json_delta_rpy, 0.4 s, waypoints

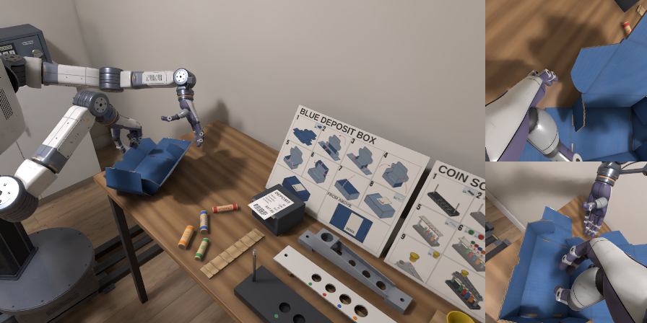R 541 -19 917, -2 -6 -100, 52 85 -7, 26, tips 15 27 124, 24 68 126, 7 67 126, -10 40 66, -21 39 59. L 678 142 871, -49 -70 -51, -77 8 63, 96, tips 15 36 106, 21 -130 107, 4 -131 108, -13 -131 105, -31 -125 83. Base. Camera 962 -979 1553, -3 81 -58, 100 4 0

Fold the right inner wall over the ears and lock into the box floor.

{"right": {"position": {"x": -26.8, "y": 32.5, "z": -15.8}, "rotation": {"roll": 11.1, "pitch": -2.0, "yaw": -24.7}, "thumb": {"thumb_x": 0.0, "thumb_y": 0.3, "thumb_z": 0.1}, "index": {"index_x": -0.1, "index_y": 0.6, "index_z": -0.1}, "middle": {"middle_x": 0.0, "middle_y": 0.1, "middle_z": 0.0}, "ring": {"ring_x": 0.0, "ring_y": -0.5, "ring_z": 0.2}, "little": {"little_x": 0.2, "little_y": 0.0, "little_z": 0.0}}, "left": {"position": {"x": 0.3, "y": 1.2, "z": -0.2}, "rotation": {"roll": 0.1, "pitch": -0.3, "yaw": 0.2}, "thumb": {"thumb_x": -0.1, "thumb_y": -0.1, "thumb_z": 0.0}, "index": {"index_x": 0.4, "index_y": 0.9, "index_z": -0.2}, "middle": {"middle_x": 0.0, "middle_y": 0.0, "middle_z": -0.3}, "ring": {"ring_x": 0.1, "ring_y": 0.5, "ring_z": 0.5}, "little": {"little_x": 0.1, "little_y": 0.0, "little_z": -0.1}}, "base": {"forward": 0.0, "left": -0.1, "turn_left": 0.0}}
